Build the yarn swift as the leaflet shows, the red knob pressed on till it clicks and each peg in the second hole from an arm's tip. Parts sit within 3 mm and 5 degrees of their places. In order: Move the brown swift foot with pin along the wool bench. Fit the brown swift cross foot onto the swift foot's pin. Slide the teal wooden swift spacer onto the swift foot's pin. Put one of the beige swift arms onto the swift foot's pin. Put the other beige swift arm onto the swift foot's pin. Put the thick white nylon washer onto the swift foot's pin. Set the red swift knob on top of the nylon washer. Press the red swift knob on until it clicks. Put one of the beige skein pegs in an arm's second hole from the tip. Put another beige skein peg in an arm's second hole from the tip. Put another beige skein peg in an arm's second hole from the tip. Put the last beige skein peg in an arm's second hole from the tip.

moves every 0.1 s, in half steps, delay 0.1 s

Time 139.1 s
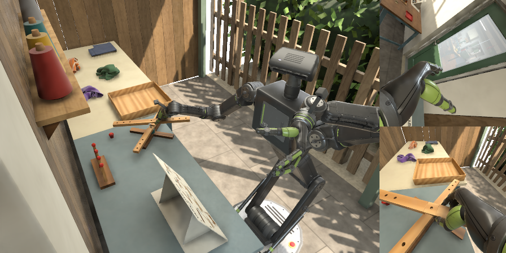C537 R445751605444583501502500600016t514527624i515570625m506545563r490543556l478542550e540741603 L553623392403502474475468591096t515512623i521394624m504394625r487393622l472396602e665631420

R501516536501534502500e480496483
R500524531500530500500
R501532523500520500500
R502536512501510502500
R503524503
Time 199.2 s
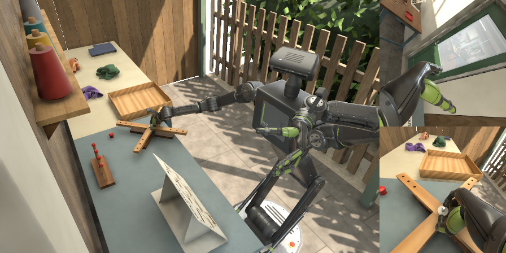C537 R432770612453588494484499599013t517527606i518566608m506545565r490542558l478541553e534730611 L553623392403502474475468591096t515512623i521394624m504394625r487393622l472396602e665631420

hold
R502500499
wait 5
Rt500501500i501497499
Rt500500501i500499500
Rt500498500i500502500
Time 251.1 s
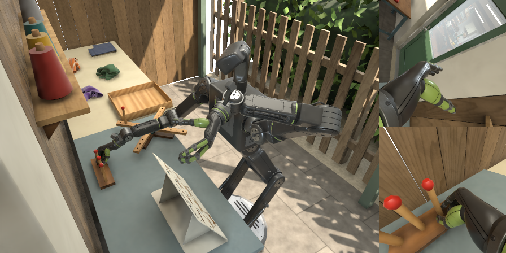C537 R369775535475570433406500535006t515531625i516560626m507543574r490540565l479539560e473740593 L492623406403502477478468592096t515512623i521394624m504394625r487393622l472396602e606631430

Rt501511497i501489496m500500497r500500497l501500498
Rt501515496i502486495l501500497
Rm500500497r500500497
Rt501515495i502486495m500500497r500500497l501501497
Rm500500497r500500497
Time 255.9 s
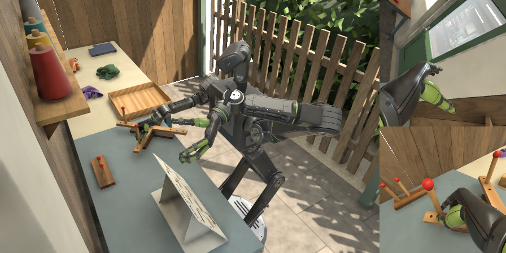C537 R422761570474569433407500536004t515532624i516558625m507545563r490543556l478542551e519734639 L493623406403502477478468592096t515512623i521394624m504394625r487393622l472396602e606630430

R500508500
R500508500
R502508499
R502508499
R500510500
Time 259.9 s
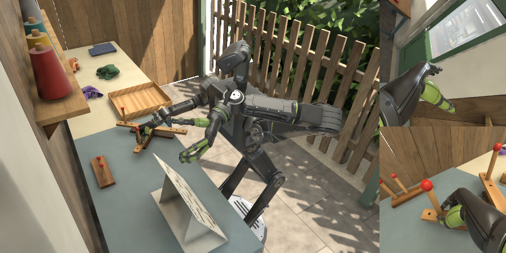C537 R422766570474569433407500536007t514530624i516560626m507545563r490543556l478542551e521736638 L493623406403502477478468592096t515512623i521394624m504394625r487393622l472396602e606630430

Ri499511500m500499505r500497503l501497503
Rt501496500i500507500m500499504r500498506l500499504
Rm499499507r500499504l500499503
Rm499500506r500500503l501499506
Rm500500506r500500502
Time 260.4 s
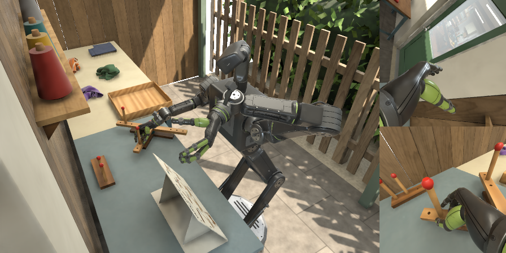C537 R422766570474569433407500536019t515523624i515571626m506543570r490540561l478540555e521736638 L493623406403502477478468592096t515512623i521394624m504394625r487393622l472396602e606630430

R505498513m500500502r500500502
R514492537m500500502r500500502
R521474554r500500502
R519446561498498501500r500500502
R514430563493496503500r500500502
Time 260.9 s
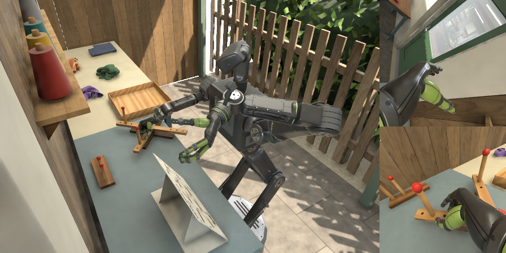C537 R425761579475569432407501536019t515523624i516571626m506543574r490540565l479539559e525730643 L492623406403502478478468592096t515512623i521394624m504394625r487393622l472396602e606630430

R506428562487492505500e519406550
R502446557484490508500e521418537
R501474553486492508500e513428527
R499492543490496506500e502438521
R497500520
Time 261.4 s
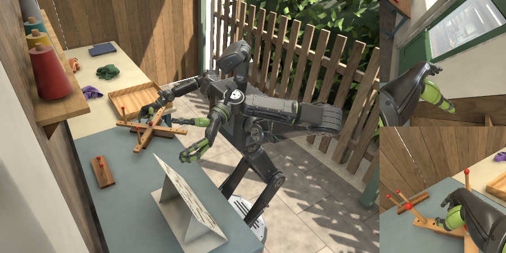C537 R427747594477559423404500529019t515523624i516571626m506543574r490540566l479539559e530707655 L493623406403502478478468592096t515512623i521394624m504394625r487393622l472396602e606630430

hold
R499502498
hold
hold
B500503500
B500513500
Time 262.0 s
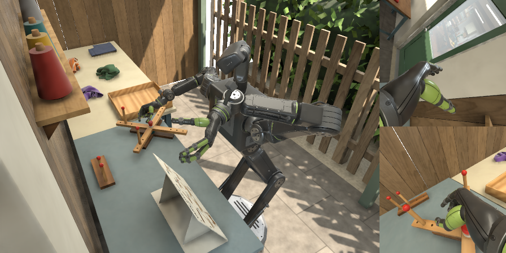C537 R427747595477558422404500529019t515523624i516571626m506543574r490540566l479539559e529703656 L493623406403502477478468592096t515512623i521394624m504394625r487393622l472396602e606631430

B500527500
B499539500
B499548500
B499552500
B500550500
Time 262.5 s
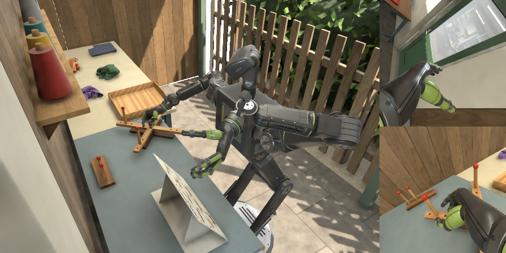C537 R436747578477558422404500529019t515523624i516571626m506543574r490540566l479539559e537704642 L502623388403502477478468592096t515512623i521394624m504394625r487393622l472396602e614631415

B500543499
B500532499
B500518500
hold
hold
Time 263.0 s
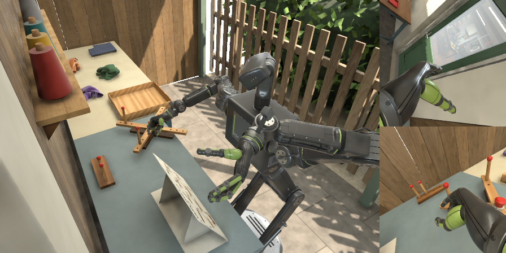C537 R445747562476558422404500529019t515523624i516571626m506543574r490540566l479539559e547703624 L511623372403502478478468592096t515512623i521394624m504394625r487393622l472396602e623630398

hold
R500502500498500501500
hold
hold
hold
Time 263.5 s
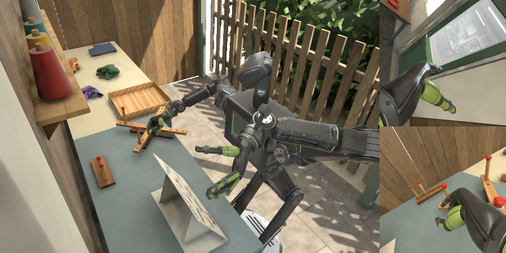C537 R444747564476557421404500529019t515523624i516571626m506543574r490540566l479539559e547703625 L510623374403502478478468592096t515512623i521394624m504394625r487393622l472396602e623631398

R500502500
hold
hold
R507504474e514544486
R513508446e523592465
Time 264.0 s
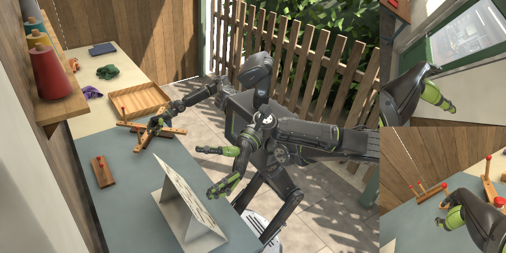C537 R445747563476557422404500529019t515523624i516571626m506543574r490540566l479539559e547703624 L510623374403502478478468592096t515512623i521394624m504394625r487393622l472396602e623631398

R505514423501504497500e510618447
R486522413501510497500e485628428
R453528422503516497500e455626417
R426530436507520495500
R415532445509524495500
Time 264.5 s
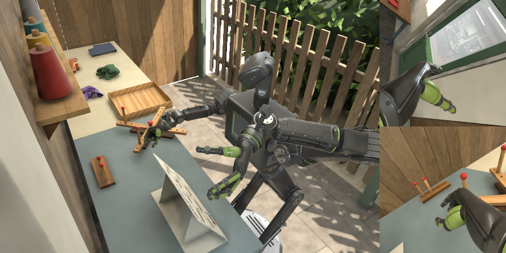C537 R439752543470559425407501538019t515523624i516571626m506543574r490540566l479539559e546734608 L510623374403502478478468592096t515512623i521394624m504394625r487393622l472396602e623631398

R412534448507524495500
R414532449507524495500
R416532449507524495500
R416532449507524497500e424526396
R416534453509524496500e427512399
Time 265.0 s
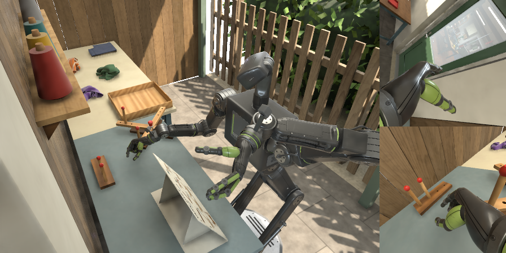C537 R414761530457565438418502558019t515523624i516571626m506543574r490540566l479539559e524752581 L510623374403502477478468592096t515512623i521394624m504394625r487393622l472396602e623631398

R413532469507522497500e428500412
R410530489505518496500
R418530521504512499500
R430528540
R448532526
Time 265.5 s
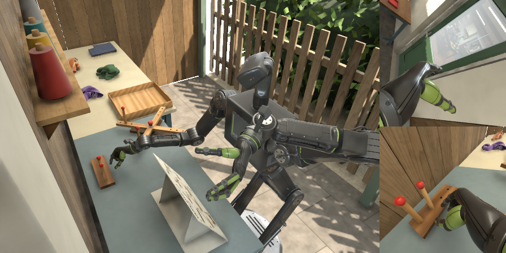C537 R390768527450570449429500570019t515523624i516571626m506543574r490540566l479539559e505751561 L510623373403502478478468592096t515512623i521394624m504394625r487393622l472396602e623631398

R467532502500500500500
R485522495
hold
hold
hold
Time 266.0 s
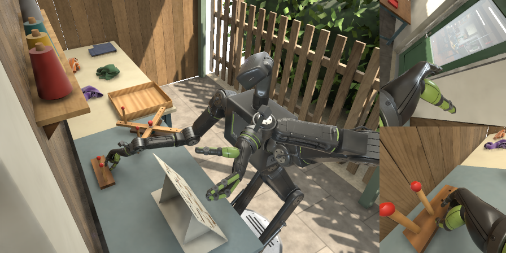C537 R383773528450570449429500570019t515523624i516571626m506543574r490540566l479539559e499748558 L510623373403502478478468592096t515512623i521394624m504394625r487393622l472396602e623631398

hold
hold
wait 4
R501502504
hold
R501500502
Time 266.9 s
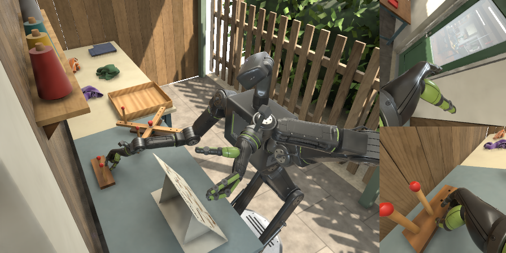C537 R383773528449570449429500570019t515523624i516571626m506543574r490540566l479539559e499748558 L510623374403502478478468592096t515512623i521394624m504394625r487393622l472396602e623631398

hold
R499500498
R487504488
R475508475
R470508471
R473508474
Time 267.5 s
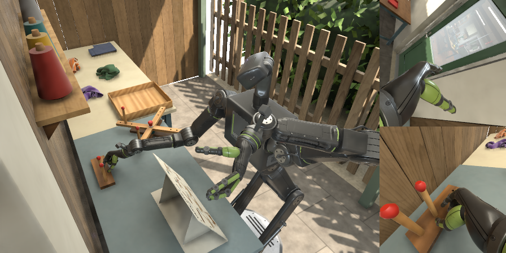C537 R379774525449570449429500570019t515523624i516571626m506543574r490540566l479539559e496746555 L510623374403502478478468592096t515512623i521394624m504394625r487393622l472396602e623631398

R484504487
R497502497
hold
R503500501
hold
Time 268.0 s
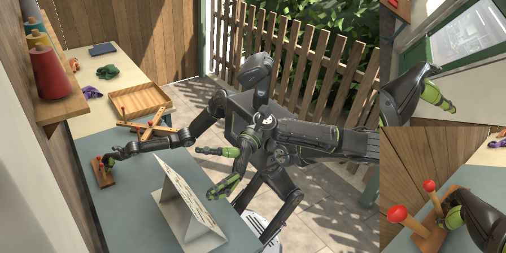C537 R376775522449570449429500571019t515523624i516571626m506543574r490540566l479539559e492744550 L510623374403502478478468592096t515512623i521394624m504394625r487393622l472396602e623631398

hold
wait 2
Rt500505500i500494500
hold
Rt500505500i500493500
Rt500504500i500493500
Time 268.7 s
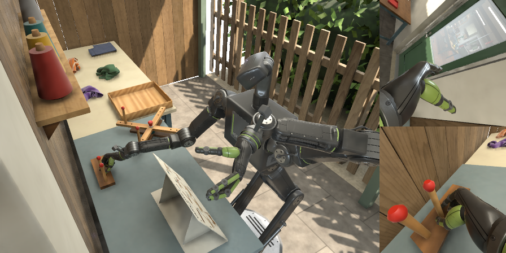C537 R376775522449570449429500571012t515527624i516566626m506543574r490540566l479539559e492744550 L510623374403502478478468592096t515512623i521394624m504394625r487393622l472396602e623631398

Rt500504500i500493500
Rt499504500i500493500
Rt500505500i501493500
Rt500504499i501494498m500500499
Rt501509497i502490496m500500497r500500498l500501498
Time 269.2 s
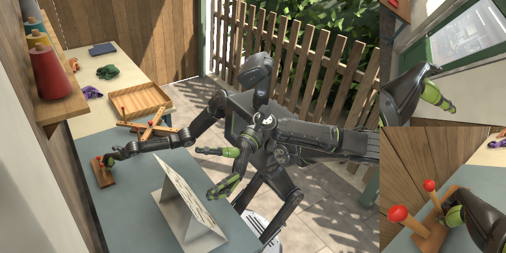C537 R376774522449570449429500571006t515530625i516559627m506543575r490540566l479539559e492744550 L510623374403502478478468592096t515512623i521394624m504394625r487393622l472396602e623631398

Rt502515495i503485493r500500497l501500497
Ri502486494m500500497l501500497
Rt502516495i502485494m500500497r500500497l501500497
Ri502485495m500500497r500500497
Rm500500497r500500497l500500498
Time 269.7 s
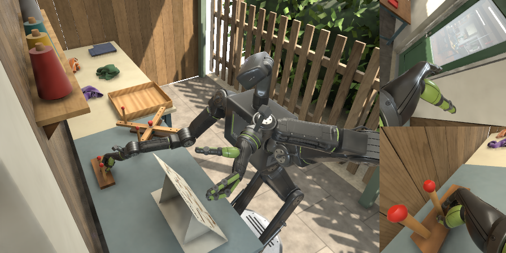C537 R376775522449570449429500571004t515531624i516557625m506544570r490540562l480539556e492744550 L510623374403502478478468592096t515512623i521394624m504394625r487393622l472396602e623631398

Rm500500497r500500497l500500498
hold
R501494502m500500497r500501497l500501498
R501486502
R501478502m500500497
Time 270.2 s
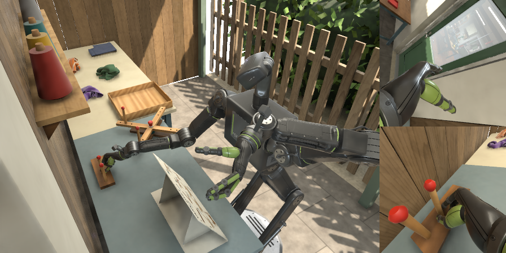C537 R376774522449570449429500571004t515532624i516558626m506544566r491540558l479540553e492744550 L510623374403502478478468592096t515512623i521394624m504394625r487393622l472396602e623631398

R503472501t502515496m500501498r499501499l500501499
R515464505
R532460511500502500500e519512527
R560468522m500501499r500501499l500501499
R584478530499504498500
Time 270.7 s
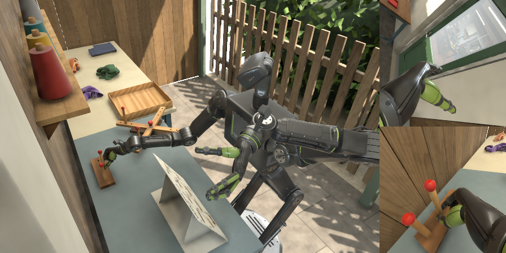C537 R381764524449570450430499571004t515532624i516558626m506545563r490541557l478541551e494745554 L510623373403502478478468592096t515512623i521394624m504394625r487393622l472396602e623631398

R598488531499506498500
R601492530
R602492532500504500500e579526545
R600492537499506498500e577518545
R596492544499506498500e579512545
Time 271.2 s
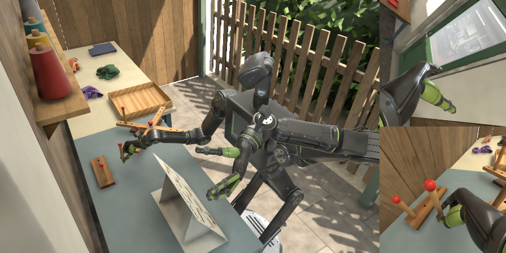C537 R408761532447570452433500574005t515532624i516558626m506546563r490542556l478542551e514754565 L510623373403502478478468592096t515512623i521394624m504394625r487393622l472396602e623631398

R591494553499504498500e580506546
R588492563499504498500e581500550
R585492566500504500500e583494549
R584492568502506499500e587486548
R584492568501506497500e590478545
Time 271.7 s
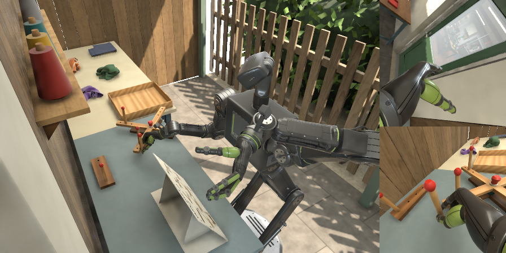C537 R430758546446570454436501577005t515532624i516558626m506546563r490542556l478542551e537756578 L510623374403502478478468592096t515512623i521394624m504394625r487393622l472396602e623631398

R584492568499506498500e595472541
R582492569500506500500e598466537
R575492574502504499500t503515495r500501500e595456536
R568492581501504497500e590446534
R561492586499506498500e585438532
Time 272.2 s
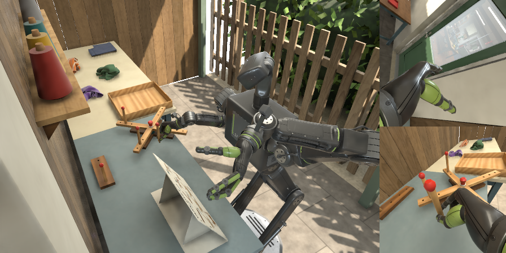C537 R454755567445571457440502580005t516532624i516558626m506546563r490543556l478542551e563747590 L510623374403502478478468592096t515512623i521394624m504394625r487393622l472396602e623631398

R556492590500506500500e582434529
R556490590500504500500e578432519
R559492587502504499500e575444499
R556498584502506499500e566446494
R549508578e553444499
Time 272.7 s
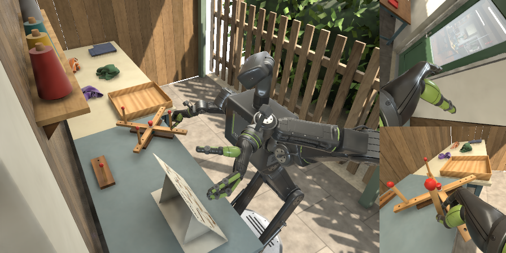C537 R468753589444572459443502582005t516532624i516558626m506546563r490543556l478542551e586730595 L510623374403502478478468592096t515512623i521394624m504394625r487393622l472396602e623631398

R533524554500502500500e533464496
R517536528500502500500e516490492
R504526509e504500494
R498512501e501502497
hold
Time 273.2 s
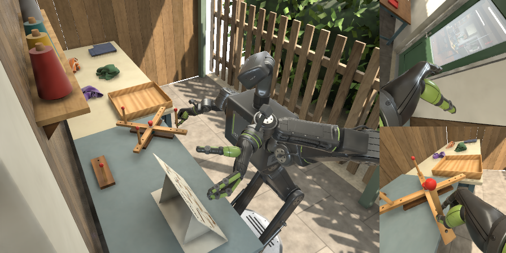C537 R476758602443572460445503583005t516532624i516558626m506546563r490543556l478542551e594722594 L510623374403502478478468592096t515512623i521394624m504394625r487393622l472396602e623631398

hold
R500502500
R500502500
hold
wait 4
R495504498
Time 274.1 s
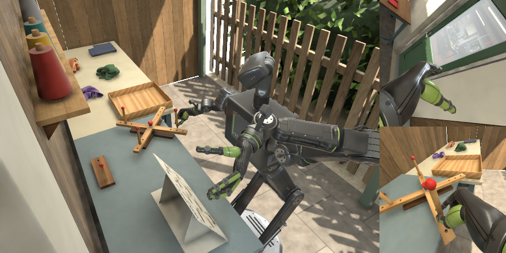C537 R476758602443572460445503584005t516532624i516558626m506546563r490543556l478542551e594722594 L510623374403502478478468592096t515512623i521394624m504394625r487393622l472396602e623631398

hold
hold
hold
R495510493503500501500
R493518488503500503500
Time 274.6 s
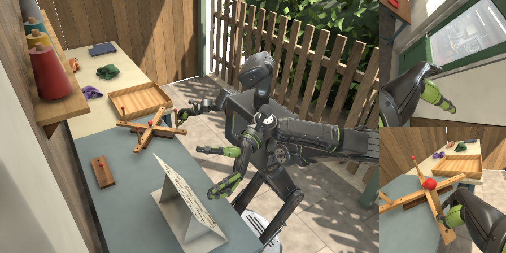C537 R476758601443572460445503584005t516532624i516558626m506546563r490543556l478542551e594723594 L510623374403502478478468592096t515512623i521394624m504394625r487393622l472396602e623631398

R495514491
hold
hold
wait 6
R502504499
hold
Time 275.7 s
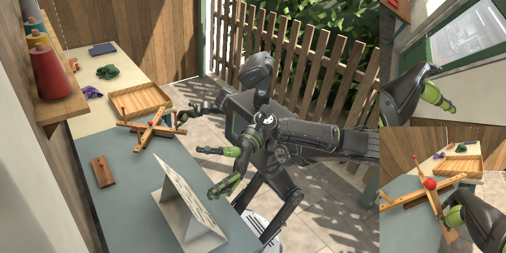C537 R475760600442572461445501584005t516532624i516558626m506546563r490543556l478542551e593726591 L510623374403502478478468592096t515512623i521394624m504394625r487393622l472396602e623631398

R502506499
R500508500
R498510501
R497508499
R497508499
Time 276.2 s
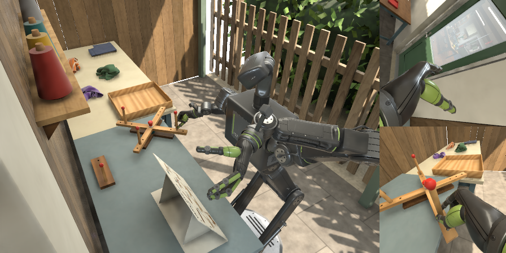C537 R476761600442571461445501584005t516532624i516558626m506546563r490543556l478542551e594726591 L510623374403502478478468592096t515512623i521394624m504394625r487393622l472396602e623631398

R499510498
R499510498
R498510501
hold
hold
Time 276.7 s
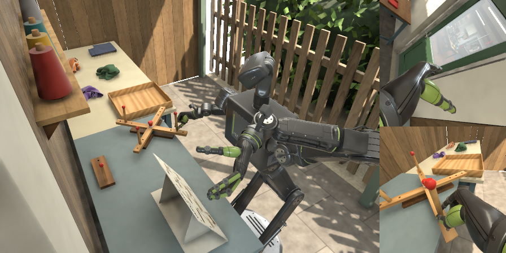C537 R476763600442571461445501584005t516532624i516558626m506546563r490543556l478542551e594727590 L510623374403502478478468592096t515512623i521394624m504394625r487393622l472396602e623631398

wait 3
R499504498
R501504497
R502502499
R502502499
hold
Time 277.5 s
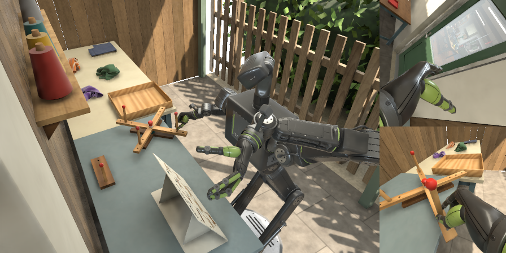C537 R476763600442571461445501584005t516532624i516558626m506546563r490543556l478542551e594726590 L510623374403502478478468592096t515512623i521394624m504394625r487393622l472396602e623631398

hold
hold
hold
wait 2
R496504500
R494504500
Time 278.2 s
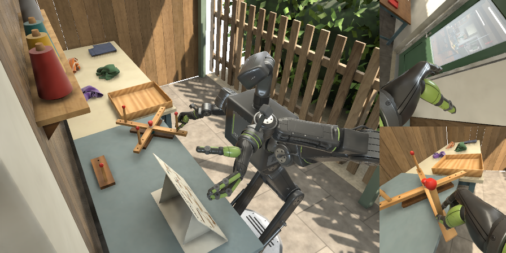C537 R476763600442571461445501584005t516532624i516558626m506546563r490543556l478542551e594726590 L510623374403502478478468592096t515512623i521394624m504394625r487393622l472396602e623631398

hold
R496502501
R496502501
R494502500
hold
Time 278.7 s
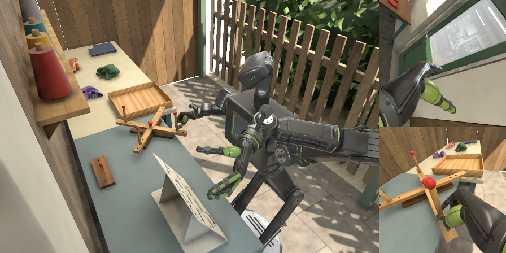C537 R475763600442571461445501584005t516532624i516558626m506546563r490543556l478542551e594727590 L510623374403502478478468592096t515512623i521394624m504394625r487393622l472396602e623631398

hold
R498504501
hold
hold
hold
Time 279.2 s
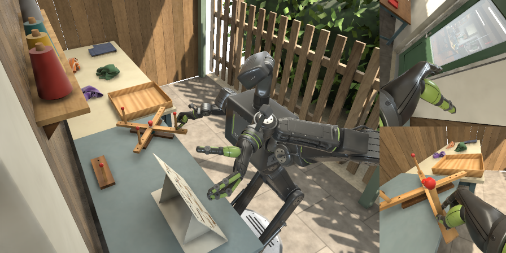C537 R475763600442572461445501584005t516532624i516558626m506546563r490543556l478542551e593727590 L510623374403502478478468592096t515512623i521394624m504394625r487393622l472396602e623631398

R501504497503500501500
R503508497
R499510498
R496510501
R498510501
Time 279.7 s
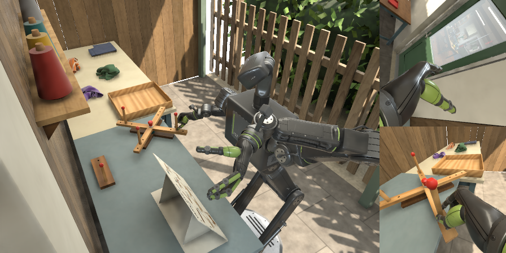C537 R475764600441572462445500584005t516532624i516558626m506546563r490543556l478542551e594728589 L510623374403502478478468592096t515512623i521394624m504394625r487393622l472396602e623631398

R499510498
hold
R497506499
hold
hold
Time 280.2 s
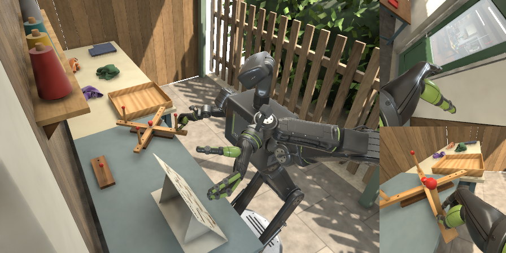C537 R475766600441571462445499584005t516532624i516558626m506546563r490543556l478542551e593728589 L510623374403502478478468592096t515512623i521394624m504394625r487393622l472396602e623631398

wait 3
Rt501507498i501492497
Rt500499500i500499500
Rt500498500i500502500
Rt500496500i500504500
Rt500491500i499513499m500500502r500499502l500499501
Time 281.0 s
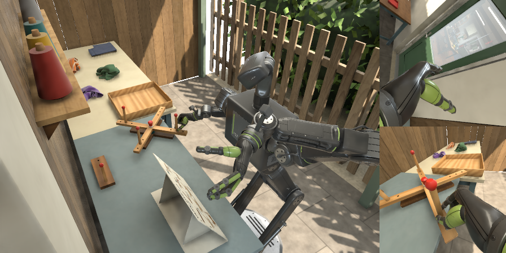C537 R475766600441572462445500584008t516529624i516560626m506546563r490543556l478542551e593728589 L510623374403502478478468592096t515512623i521394624m504394625r487393622l472396602e623631398

Rt500491500m500498506r500498504l501497503
Rt499496500i499507499m500499504r500499503l501498505
Rt499501500m500499508r500499506
Rl500500502
Rm500500502r500499505l500500503
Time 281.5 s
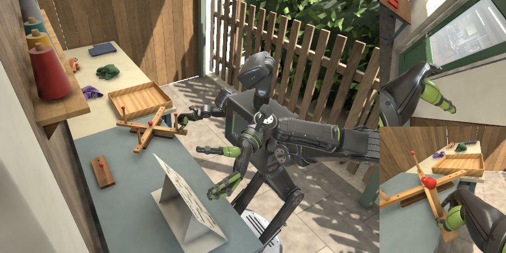C537 R475766600441572462445500584019t515523624i515570625m506544570r490541562l479539555e593728589 L510623374403502478478468592096t515512623i521394624m504394625r487393622l472396602e623631398

Rm500500502r500500502
Rr500500502l500500503
hold
R509498507m500500501
R529492521m500500501
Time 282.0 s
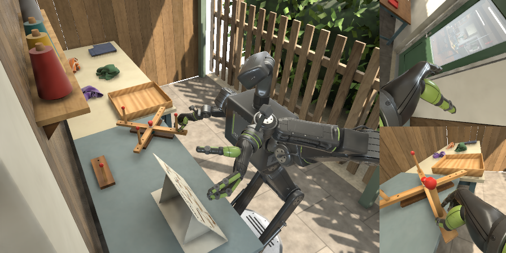C537 R475766600441571462445500584018t515524624i515570625m506544573r490540566l478539559e593728589 L510623374403502478478468592096t515512623i521394624m504394625r487393622l472396602e623631398

R527482541
R504470561
R470464567
R441462565498502501500e448502550
R427462562e434538534
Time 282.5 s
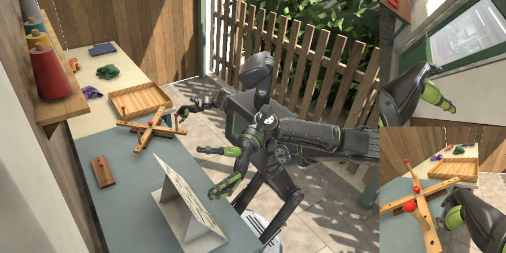C537 R475758614442572462445500584018t515524624i515570625m507543574r490540566l478539559e594716599 L511623374403502478478468592096t515512623i521394624m504394625r487393622l472396602e623631398

R427462560e425548527
R429464559e417548523
R429464559e406546519
R425464556e404530524
R421462552e409498537
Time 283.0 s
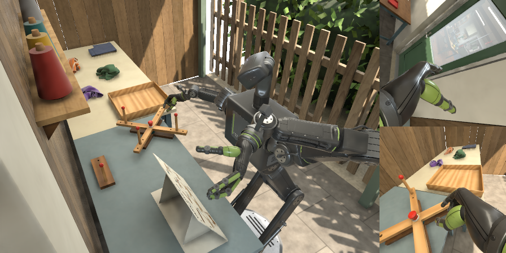C537 R455747631441571461445500584018t515524624i515570625m507543574r490540566l478539559e572728606 L510623374403502478478468592096t515512623i521394624m504394625r487393622l472396602e623631398

R418470525500500500500
R414482482500498500500
R416494449500496500500
R420498432500496500500
R423502427501494502500e438498505
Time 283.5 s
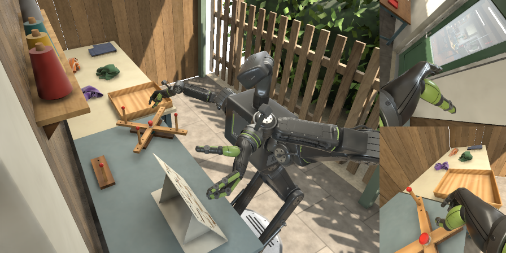C537 R432741629443571460443501582018t515524624i515571625m507543574r490540566l478539559e550727613 L510623374403502478478468592096t515512623i521394624m504394625r487393622l472396602e623631398

R422502425501494502500e437496503
R425502426500494500500e431494499
R425502426498494501500e430492497
R423502427498494501500e427488494
R425502426500494500500e425486490
